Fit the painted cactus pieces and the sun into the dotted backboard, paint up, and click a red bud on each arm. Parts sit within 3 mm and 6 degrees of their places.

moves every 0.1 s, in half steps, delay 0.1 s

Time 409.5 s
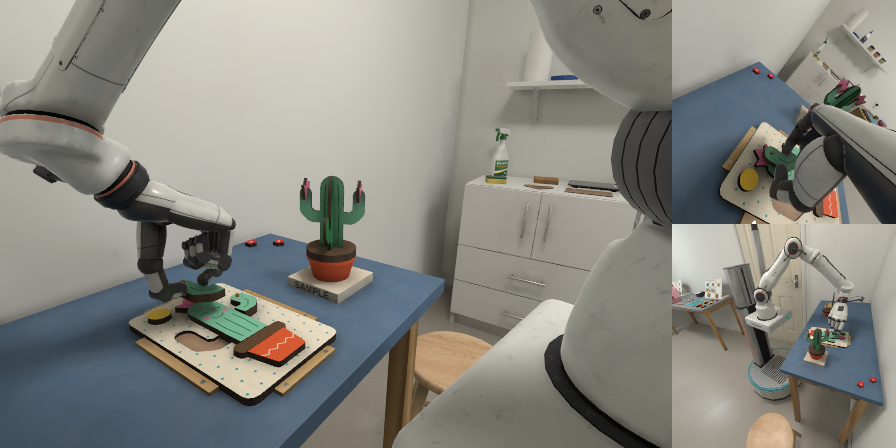C517 R450570378510599500558494582010t524544655i525585657m509564590r486561580l469559572e507444325

R527512431490500489500
R522516457
R514512480
R504502495496500498500
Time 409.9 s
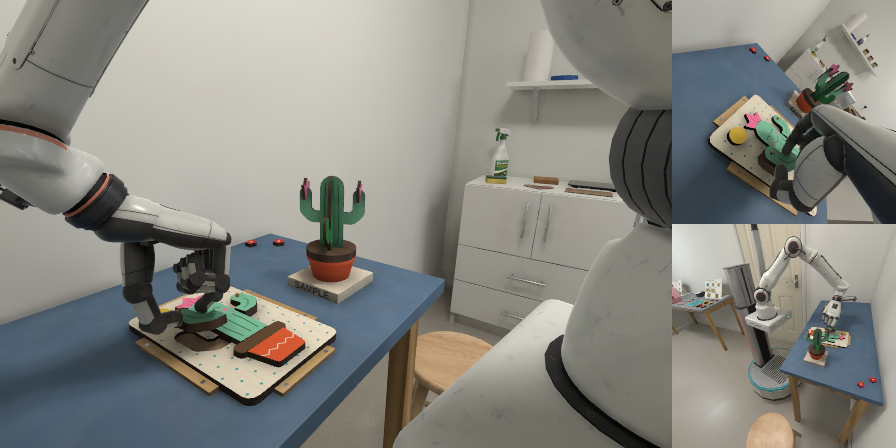C517 R455573364517598495557494582010t524544655i525585657m509564590r486561580l469559572e506443321

hold
hold
hold
hold
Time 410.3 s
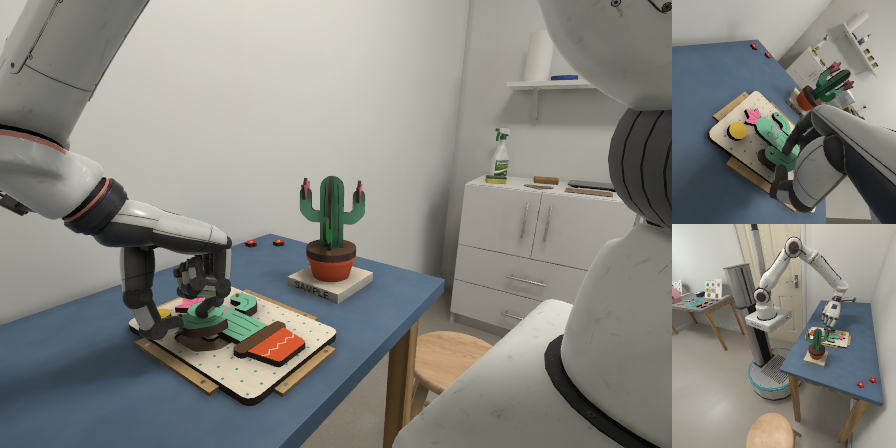C517 R455573364517598494557495582010t524544655i525585657m509564590r486561580l469559572e506443321

R504498500
hold
hold
R502498501
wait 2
R506508501502502510500
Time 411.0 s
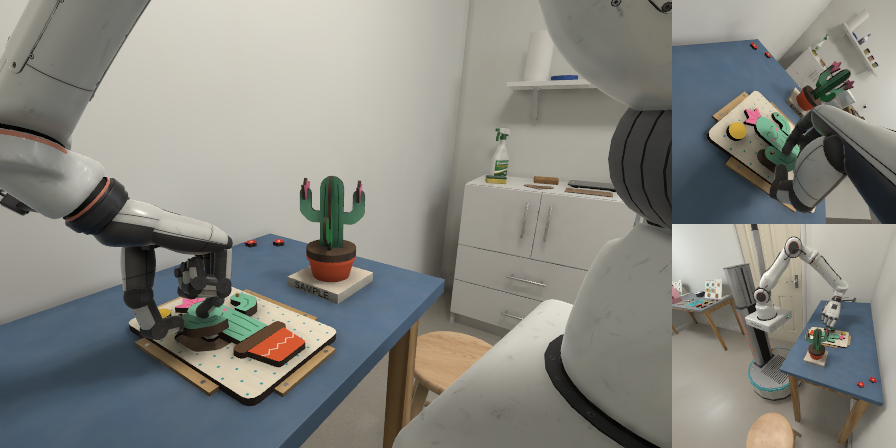C517 R455573364517598494557495582010t524544655i525585657m509564590r486561580l469559572e506443321

R509516500506504516500
R509516500504504511500
R504510500502500505500
R504508502
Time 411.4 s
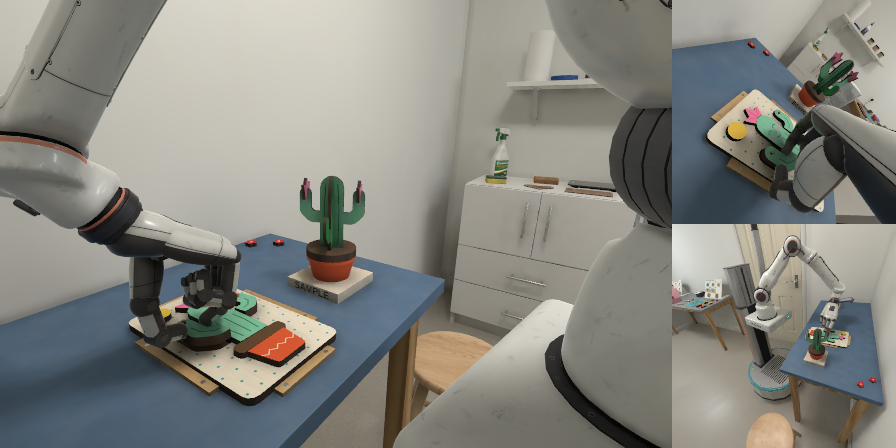C517 R455576365509599496559497581010t524544655i525585657m509564590r486561580l469559572e507442321

R505506503500500500500
R504506502
R502504501
R502504501
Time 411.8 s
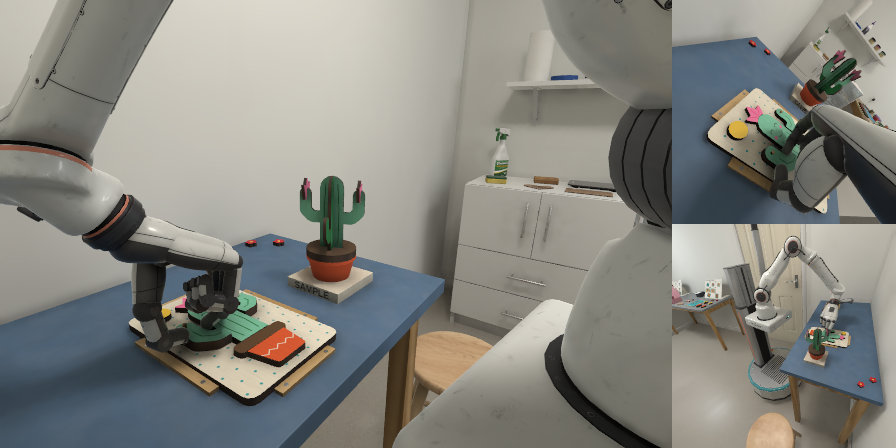C517 R456578365510599496559497581010t524543655i525585657m509564590r486561580l469559572e507443321

R504504502
R504502500
hold
hold
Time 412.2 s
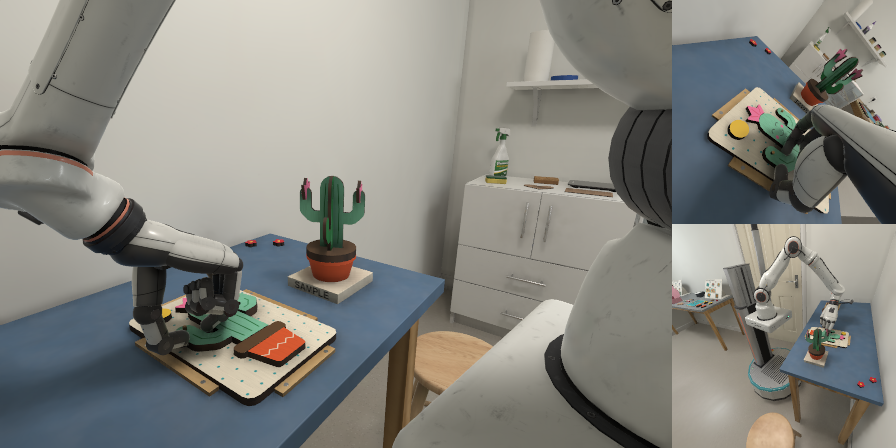C517 R456579365510599496559497581010t524543655i525585657m509564590r486561580l469559572e506443321

hold
Rt501506498i501495498
Rt500501500i500499500
Rt500499500i500501500
R502498501t500498500i500502500
Rt500497500i500503500
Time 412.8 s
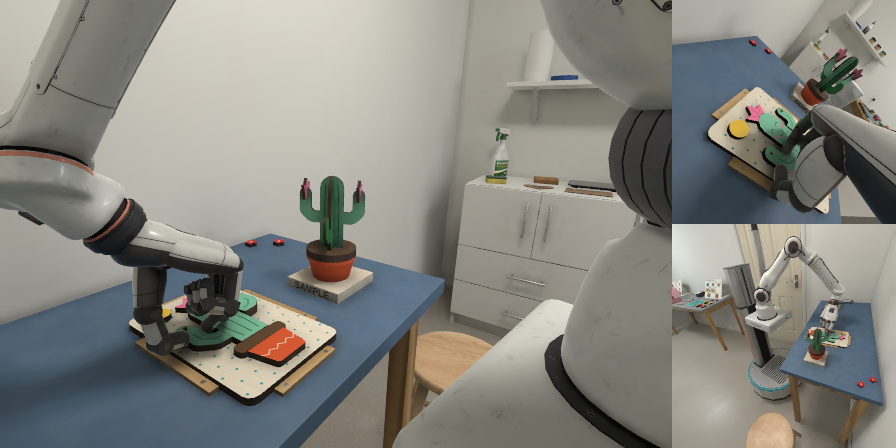C517 R456579365510599496559497581012t524542656i526586657m509564590r486561580l469559572e506443322

Rt500497500i499504500
Rt500499500i499504500
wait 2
Ri500503501
hold
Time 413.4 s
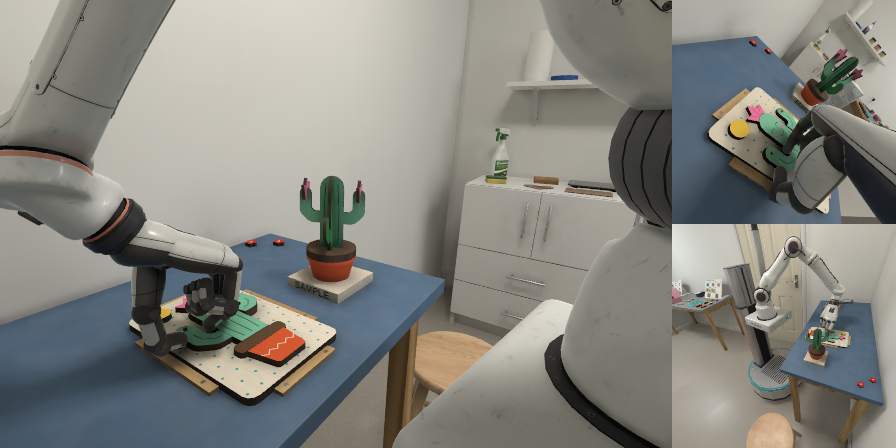C517 R456579365510599496559497581016t524540656i525589657m509564590r486561580l469559572e506443321

hold
R502492501
R502484501
R504476500
R506470496
R512470488r501500500l499500500
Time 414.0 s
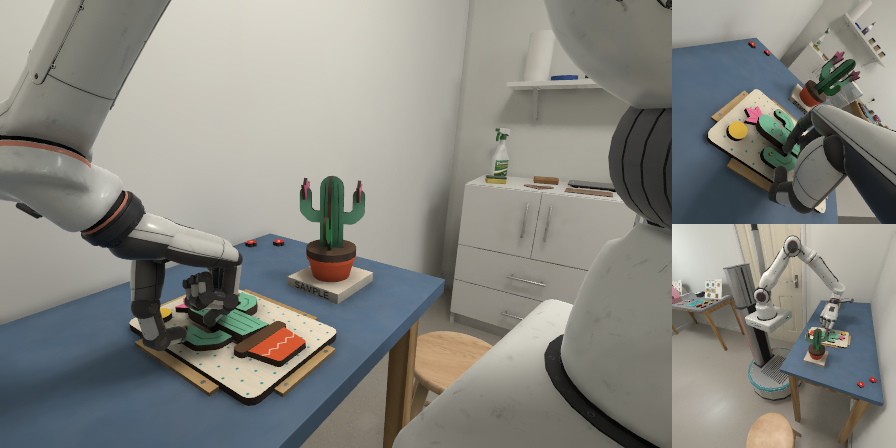C517 R456575365510599496559497581016t524540656i525591657m509564590r486561580l469559572e509441321

R519476478t500501500m500498507r500499502l500497504
R517484477t500502499i500500499m500499508r500497509l501498504
R510492487i500499499m500500509r499498506l501499506
Rm500499508l501499503
